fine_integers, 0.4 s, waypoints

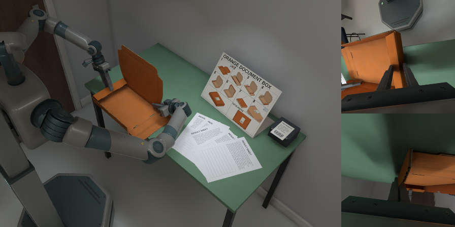R 675 -123 826, -1 87 -49, -100 0 2, 3. L 559 156 847, -1 -38 -93, 1 93 -38, 35. Base. Camera -207 -1146 2223, 47 48 -74, 72 -70 1
67530,-12268,82604,-15716,15857,9409,280,55874,15637,84665,-122,-30767,6009,3483,0,0,0

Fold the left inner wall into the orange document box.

67460,-12219,82070,-15690,16016,9319,35,56102,15748,82084,-74,-31409,232,3416,-5,12,-2
